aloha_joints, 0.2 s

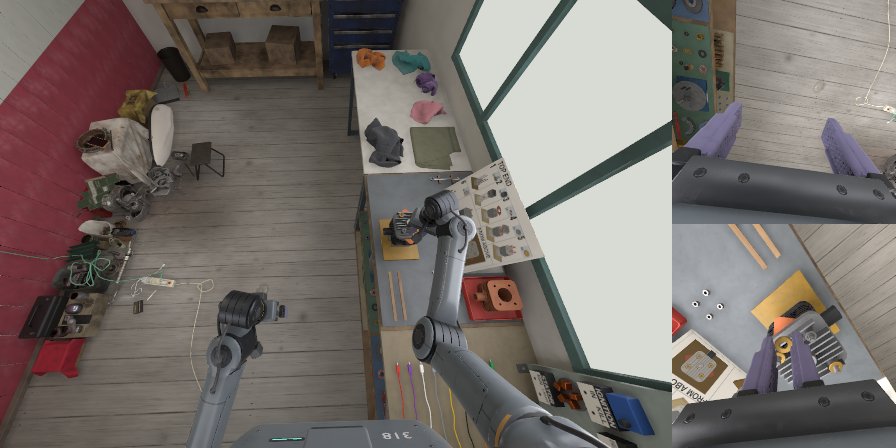R joints 18 -4 21 85 -43 -104 52, 507 -299 255, 0 0 -100, 47 88 0, 20. L joints -29 7 -11 135 1 -105 12, 251 200 288, 0 0 -100, 0 100 0, 94. Torso joints 778. Base. Head -2 66. Camera 219 -2 1008, 40 -1 -92, -3 -100 0
[-0.507, 0.121, -0.200, 2.360, 0.025, -1.840, 0.208, 1.00, 0.307, -0.067, 0.362, 1.480, -0.759, -1.815, 0.900, 0.22, 0.778, 0.000, 0.000, 0.000, -0.027, 1.156]

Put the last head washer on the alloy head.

[-0.507, 0.120, -0.199, 2.360, 0.026, -1.840, 0.207, 1.00, 0.355, -0.043, 0.275, 1.392, -0.713, -1.775, 0.965, 0.18, 0.778, 0.000, 0.000, 0.000, -0.027, 1.156]
